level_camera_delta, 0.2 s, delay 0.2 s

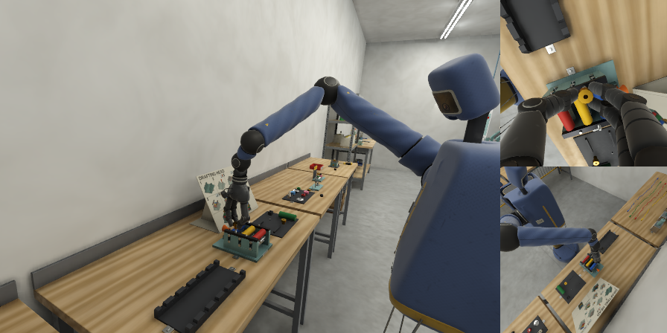R -32 459 982, -3 100 4, -61 -5 79, 15, tips 0 -19 176, 15 18 178, -15 19 178. Base. Camera 1455, 1 21 98, 100 -5 0

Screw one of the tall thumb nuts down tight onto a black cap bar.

R501508500500500500485t500518492i500485494m500484494 B500500500
